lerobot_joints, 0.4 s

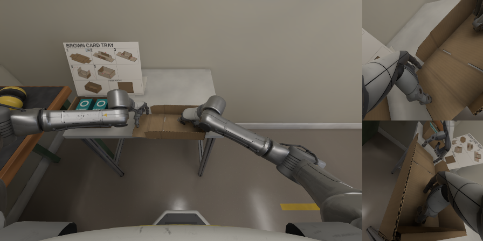R joints 33 30 -51 106 40 -62 -9, 592 -43 7, 16 -8 -98, 36 93 -2, 27, tips 15 21 122, 17 80 123, 7 47 80, -11 44 71. L joints 53 57 -81 108 36 -51 65, 624 208 22, -11 2 -99, -95 28 11, 59, tips 10 -1 133, 16 -104 135, 7 -47 80, -11 -43 71. Torso joints 757. Base. Head 0 52. Camera 128 1 648, 61 0 -79, 0 -100 0
{"right_j1.pos": 33.3, "right_j2.pos": 30.2, "right_j3.pos": -51.2, "right_j4.pos": 106.2, "right_j5.pos": 40.0, "right_j6.pos": -62.4, "right_j7.pos": -8.8, "right_grip.pos": 26, "right_thumb_x.pos": 14.8, "right_thumb_y.pos": 20.9, "right_thumb_z.pos": 122.3, "right_index_x.pos": 16.7, "right_index_y.pos": 80.4, "right_index_z.pos": 122.9, "right_middle_x.pos": 6.8, "right_middle_y.pos": 47.2, "right_middle_z.pos": 80.3, "right_ring_x.pos": -11.0, "right_ring_y.pos": 43.5, "right_ring_z.pos": 71.1, "left_j1.pos": 53.1, "left_j2.pos": 57.0, "left_j3.pos": -81.3, "left_j4.pos": 108.2, "left_j5.pos": 35.8, "left_j6.pos": -51.0, "left_j7.pos": 65.3, "left_grip.pos": 57, "left_thumb_x.pos": 10.5, "left_thumb_y.pos": -0.7, "left_thumb_z.pos": 133.3, "left_index_x.pos": 16.1, "left_index_y.pos": -104.0, "left_index_z.pos": 134.9, "left_middle_x.pos": 6.5, "left_middle_y.pos": -47.3, "left_middle_z.pos": 80.1, "left_ring_x.pos": -10.9, "left_ring_y.pos": -43.4, "left_ring_z.pos": 71.2, "t1.pos": 756.7, "forward.pos": 0.0, "left.pos": 0.0, "turn_left.pos": 0.0, "pan.pos": 0.1, "tilt.pos": 52.0}

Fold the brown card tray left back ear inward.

{"right_j1.pos": 33.1, "right_j2.pos": 29.5, "right_j3.pos": -52.0, "right_j4.pos": 104.2, "right_j5.pos": 39.6, "right_j6.pos": -61.9, "right_j7.pos": -9.4, "right_grip.pos": 31, "right_thumb_x.pos": 14.8, "right_thumb_y.pos": 20.8, "right_thumb_z.pos": 122.3, "right_index_x.pos": 15.5, "right_index_y.pos": 90.0, "right_index_z.pos": 126.6, "right_middle_x.pos": 6.9, "right_middle_y.pos": 47.3, "right_middle_z.pos": 80.3, "right_ring_x.pos": -11.0, "right_ring_y.pos": 43.3, "right_ring_z.pos": 71.9, "left_j1.pos": 52.5, "left_j2.pos": 56.2, "left_j3.pos": -79.4, "left_j4.pos": 109.4, "left_j5.pos": 27.0, "left_j6.pos": -50.8, "left_j7.pos": 70.5, "left_grip.pos": 55, "left_thumb_x.pos": 11.1, "left_thumb_y.pos": -0.4, "left_thumb_z.pos": 133.4, "left_index_x.pos": 16.0, "left_index_y.pos": -100.8, "left_index_z.pos": 135.4, "left_middle_x.pos": 6.5, "left_middle_y.pos": -47.3, "left_middle_z.pos": 80.4, "left_ring_x.pos": -11.0, "left_ring_y.pos": -43.4, "left_ring_z.pos": 71.1, "t1.pos": 755.8, "forward.pos": -0.1, "left.pos": 0.2, "turn_left.pos": 0.0, "pan.pos": 0.1, "tilt.pos": 52.0}
